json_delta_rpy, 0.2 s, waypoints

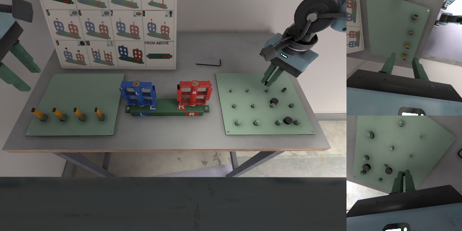R 533 -287 58, 0 0 -100, 77 64 0, 7. L 448 324 165, 0 1 -100, -100 0 0, 45. Base. Head 0 60. Camera 189 0 443, 50 0 -87, 0 -100 0

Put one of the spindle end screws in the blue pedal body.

{"right": {"position": {"x": -6.2, "y": 39.0, "z": 20.0}, "rotation": {"roll": 0.0, "pitch": 0.1, "yaw": 0.0}, "grip": 0.00}, "left": {"position": {"x": 0.0, "y": 0.4, "z": -0.1}}, "head": {"pan": 0.1, "tilt": -0.1}}
